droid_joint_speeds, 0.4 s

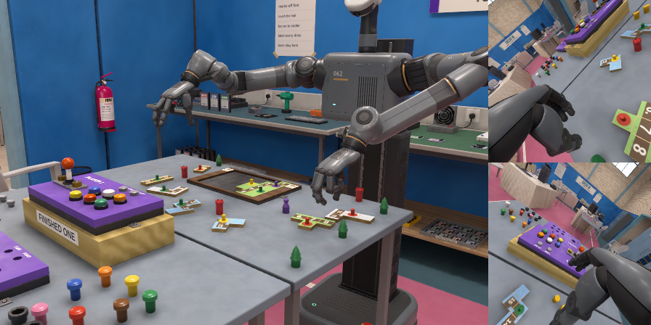R joints 39 73 -29 106 53 -69 49, 657 -350 274, 11 2 -99, 98 -17 11, 96, tips 17 -13 122, 29 106 123, 6 107 125, -13 40 67. L joints 82 75 -104 116 45 -34 68, 592 173 120, 0 -1 -100, -94 33 -1, 35, tips 17 -21 123, 26 -73 125, 6 -72 125, -13 -40 66. Torso joints 644. Base. Camera 1618 741 511, -74 -62 -25, -64 77 0

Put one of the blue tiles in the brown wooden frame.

[-0.14, -0.70, 0.01, -0.37, -0.71, -0.15, 0.12, 0.00, 0.000, 0.000, 0.000, 0.000, 0.000, 0.000, 0.000, 0.000, 0.000, 0.000, 0.000, 0.000, 0.01, 0.00, 0.00, 0.00, 0.01, 0.00, 0.00, 0.64, 0.000, 0.000, 0.000, 0.000, 0.000, 0.000, 0.000, 0.000, 0.000, 0.000, 0.000, 0.000, -0.003, 0.000, 0.000, 0.000]
